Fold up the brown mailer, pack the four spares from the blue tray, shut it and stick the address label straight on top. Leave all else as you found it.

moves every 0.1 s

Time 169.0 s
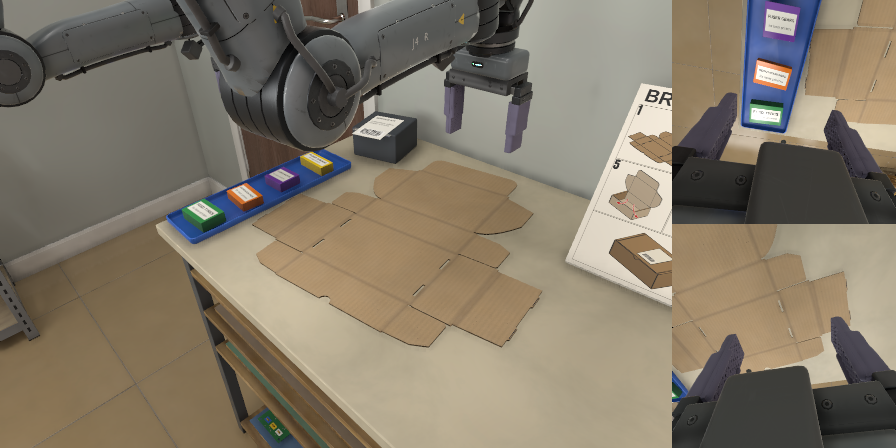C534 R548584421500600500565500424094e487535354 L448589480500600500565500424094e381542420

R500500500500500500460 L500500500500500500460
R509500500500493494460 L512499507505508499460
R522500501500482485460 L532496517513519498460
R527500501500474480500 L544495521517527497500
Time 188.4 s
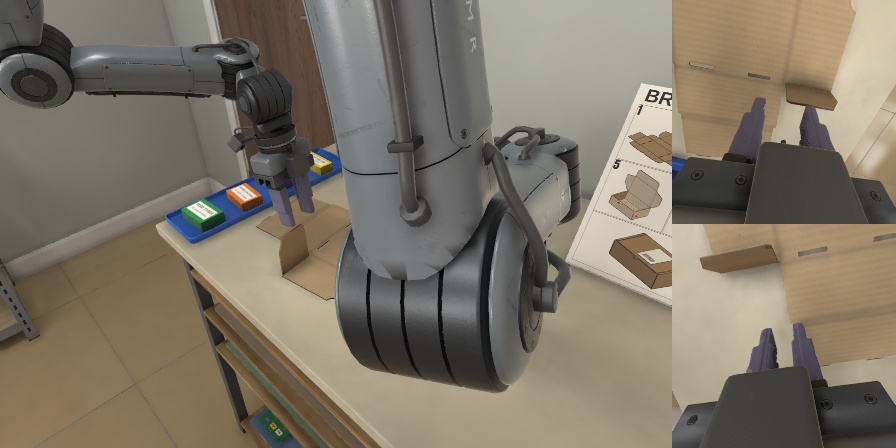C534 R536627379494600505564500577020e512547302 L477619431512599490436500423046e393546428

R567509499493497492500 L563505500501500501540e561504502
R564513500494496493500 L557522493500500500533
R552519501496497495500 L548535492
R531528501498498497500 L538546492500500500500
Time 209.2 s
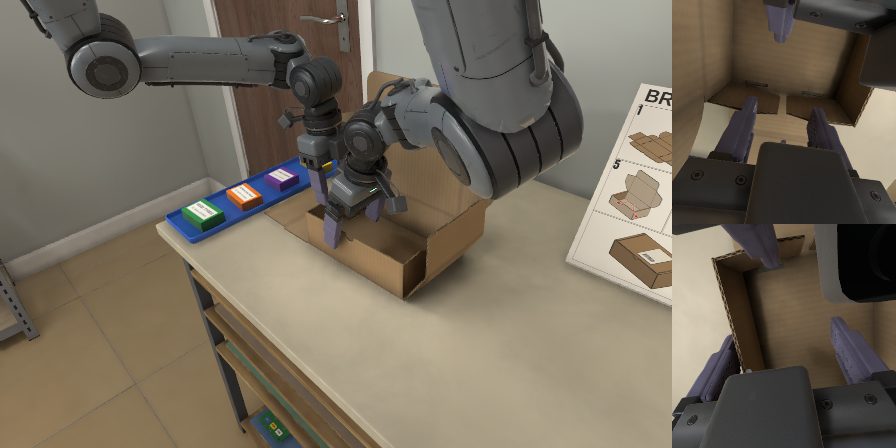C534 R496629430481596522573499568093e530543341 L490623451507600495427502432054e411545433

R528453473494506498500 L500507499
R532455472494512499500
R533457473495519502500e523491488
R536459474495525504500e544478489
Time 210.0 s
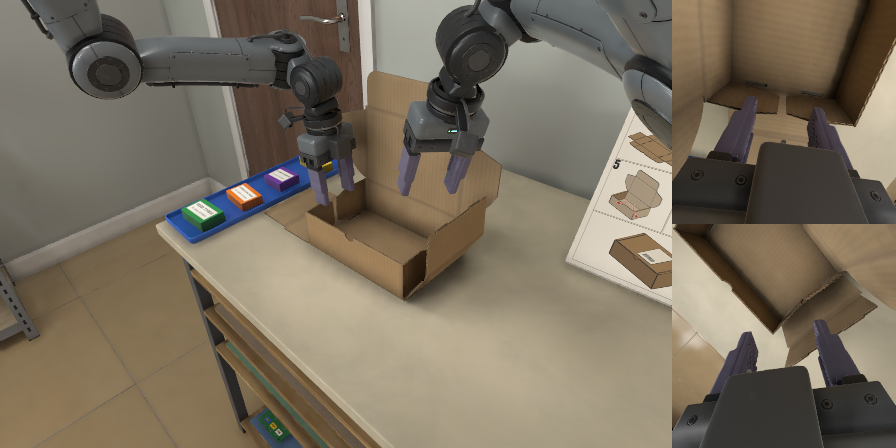C534 R527595404480596519598518512061e559526320 L490623451507600494427501432055e411545433

R545498466499534516500e521468443
R542503468499533516508 L500505499
R536515474499532517500
R527530482500530518500
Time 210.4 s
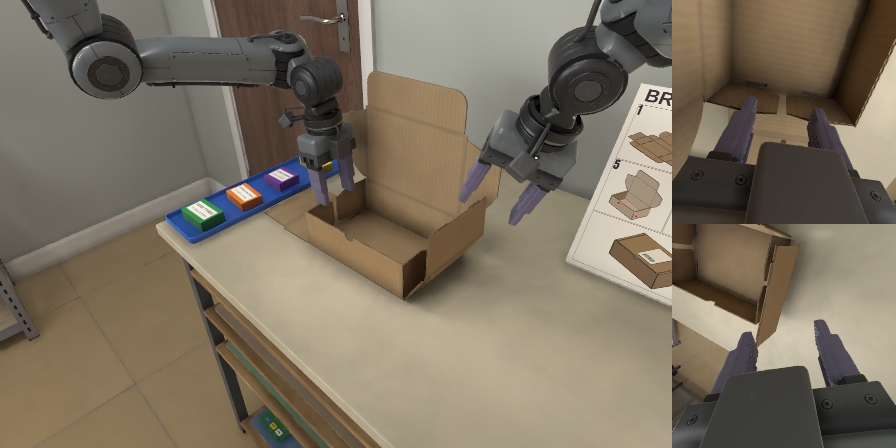C534 R545597390469590530584541464061e564516298 L490623451507600494427501432055e411545433

R514545490501525518500
R504552498502520518507
R498549505508512520500
R496542508514506521500e488521527
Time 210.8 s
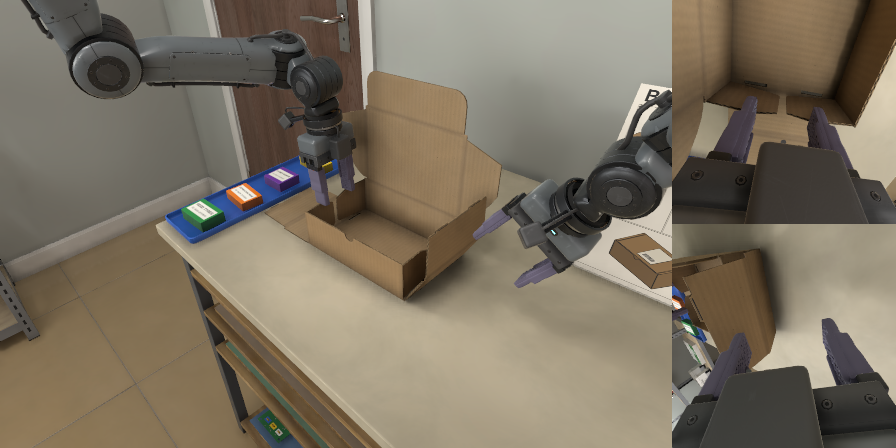C534 R549617389455577546555564446076e557524298 L490623451507600494427501432055e411545433

R498525506512503514500e496511523
R501509502
hold
hold
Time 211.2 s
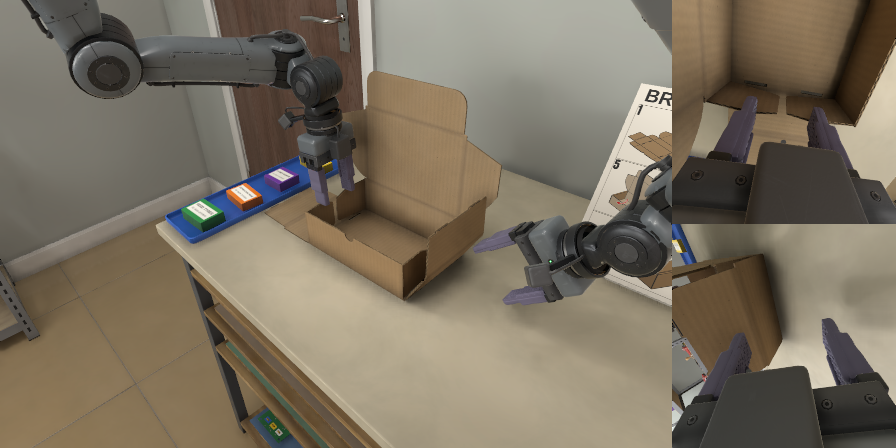C534 R548624390448565555545576453076e556527305 L490623451507600494427501432055e411545433

R494497507502501502500
R488495515504501504500 L500506499
R478493524503500503500
R472492530502500502500 L500507499
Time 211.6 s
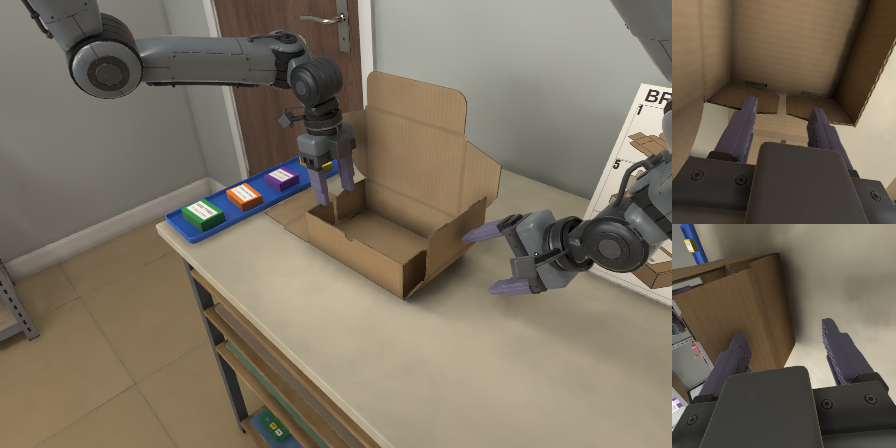C534 R543622397446561558541579455076e554529306 L490623451507600494427501432055e411545433

R470494530
R473496527500500500491
R477497523499500498500
R482500519497500496483
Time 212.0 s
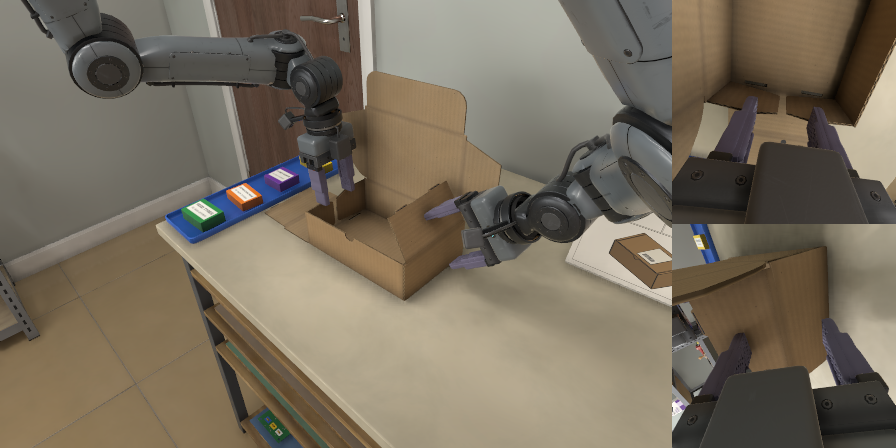C534 R532620408446560558541580456076e550533311 L490623451507600494427501432054e411545433

R486503514490500491500
R490505511484500485486
R495508507482502477500
R498511505482505470496e496504514
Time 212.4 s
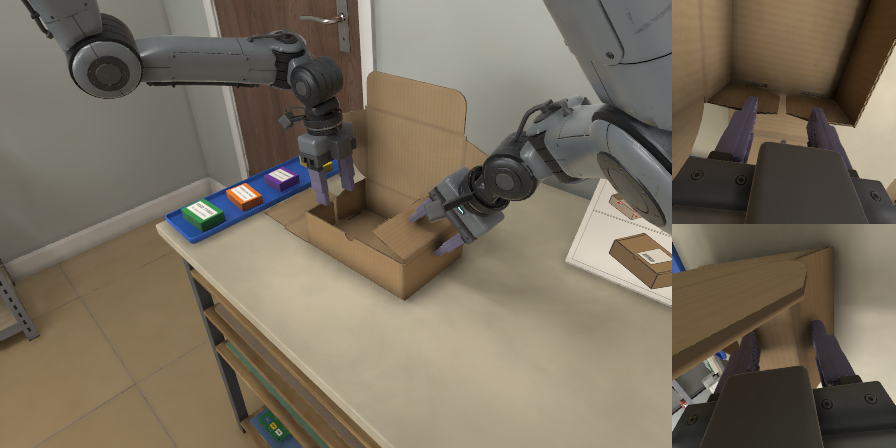C534 R527622414463582544556557440056e549535315 L490623451507600495427501432054e411545433

R500515504487507466500e491507511 L500506499
R502517504494508466497e489508508 L499505499
R502517501500506470500e496503508 L499505499
R501516501504504473500e501499513 L499504499
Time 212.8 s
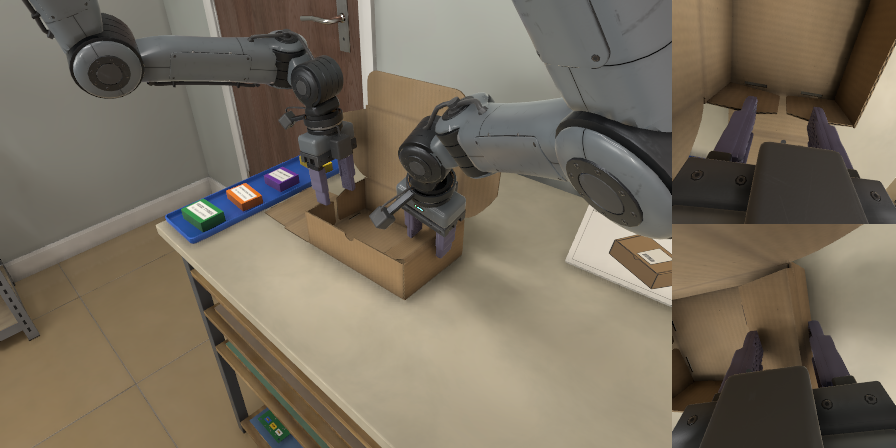C534 R528626415506594533567521429050e547537320 L490623451507600495427501432055e411545433

R502514500505503475500e501499523
R503512498504502475500
R507510497499500476500
R509510494491499478500
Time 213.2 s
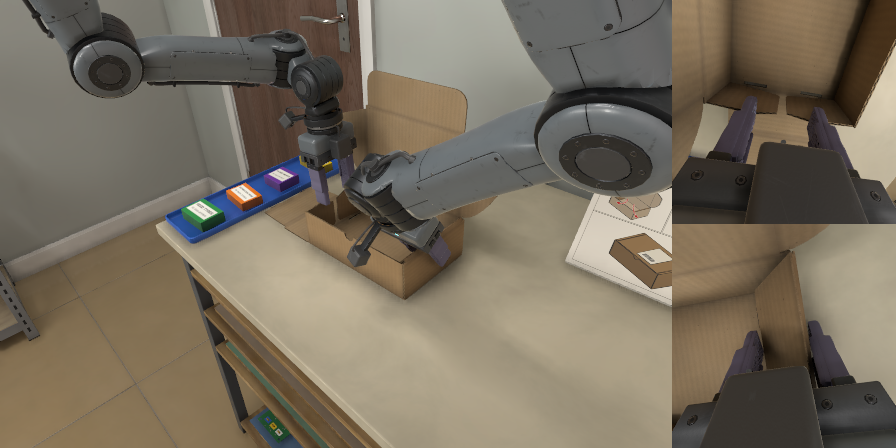C534 R529632415544582535568495427050e546537333 L490623451507600494427501432055e412545433

R510507492487500483478
R509502491491500491500
R509499492497500497466
R507499493
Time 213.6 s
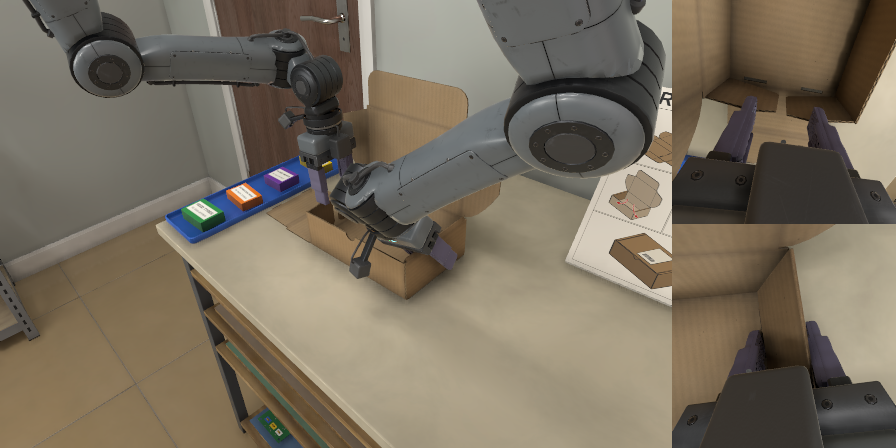C534 R532633412556578526566475429044e543537339 L490623451507600494427501432055e412545433

hold
hold
hold
hold
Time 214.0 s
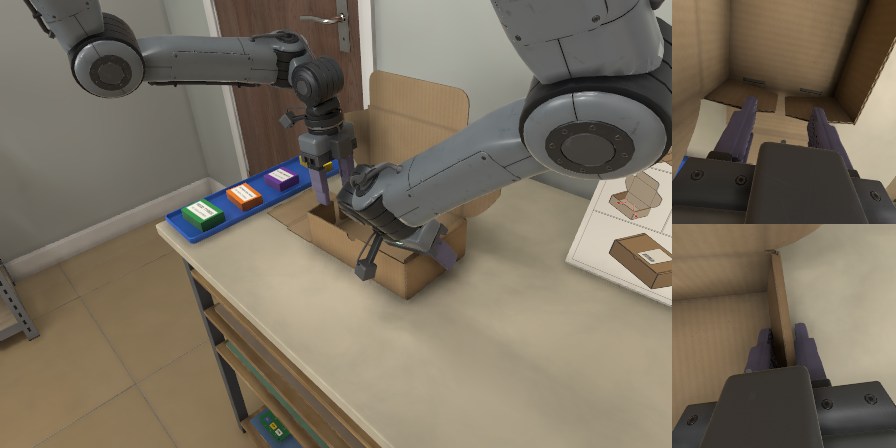C534 R534633410556579526567477429024e545537337 L490623451506600494427501432055e412545433

hold
hold
R498501502498501498504
hold
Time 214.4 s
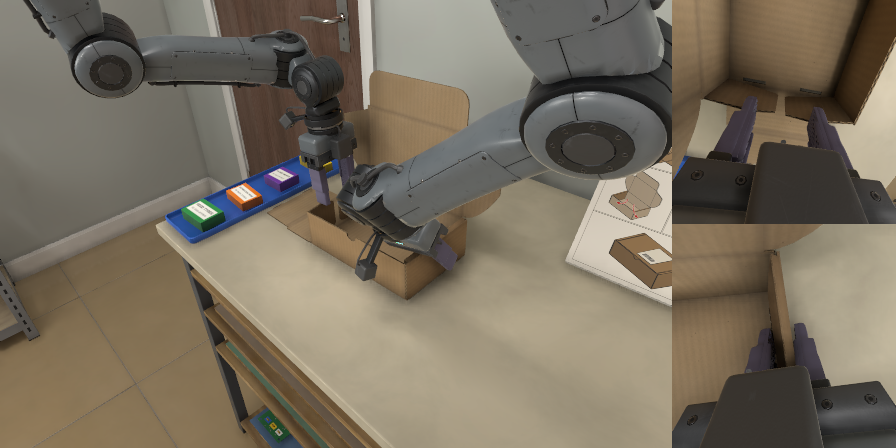C534 R534633410556579526567477429023e545537337 L490623451506600494427501432055e412545433

hold
hold
hold
R497506503502500501500
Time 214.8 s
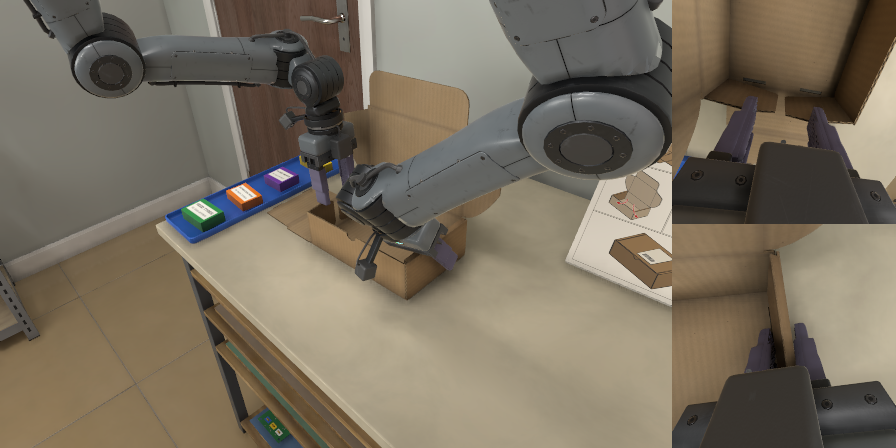C534 R534633410556579526566476429023e544537337 L490623451506600494427501432055e412545433

R497510503504500504500
R498512501503500503500
R498514501502500501504
R498515501501500500500
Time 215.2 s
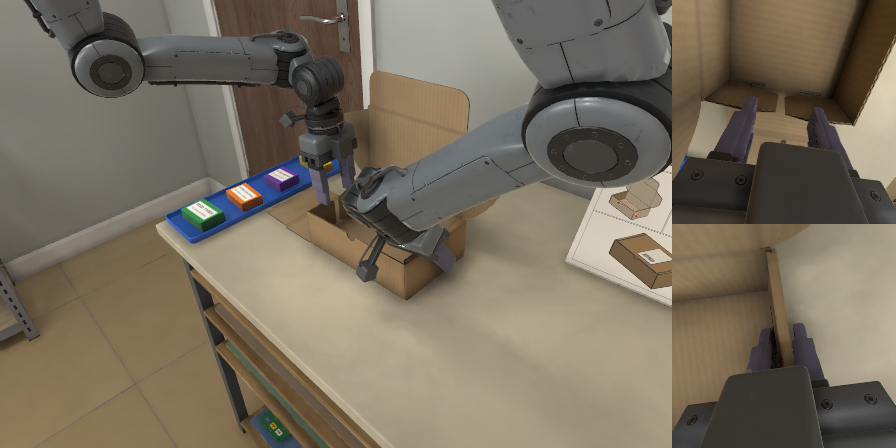C534 R534635411552580530567483428021e544537334 L490623451506600494427501432055e412545433

R498516501502500500500
R498515502
R499514502502499498510
R499514502502498497503
